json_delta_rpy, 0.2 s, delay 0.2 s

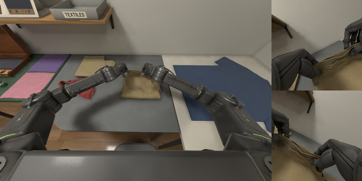R 606 -52 87, 33 34 -88, 94 -1 34, 1, tips 15 29 105, 19 42 105, 7 43 105, -9 35 101, -23 40 92. L 608 64 87, 32 -35 -88, -94 1 -34, 1, tips 13 -28 105, 18 -43 106, 4 -42 105, -10 -35 101, -23 -73 92. Base. Head 0 54. Camera 127 0 535, 58 0 -82, 0 -100 0

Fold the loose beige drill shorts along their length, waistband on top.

{"right": {"position": {"x": 11.9, "y": -0.1, "z": -8.6}, "rotation": {"roll": 0.1, "pitch": 4.1, "yaw": 0.0}, "grip": 0.00}, "left": {"position": {"x": 11.8, "y": -0.1, "z": -9.1}, "rotation": {"roll": -0.1, "pitch": 4.0, "yaw": 0.0}, "grip": 0.00}}
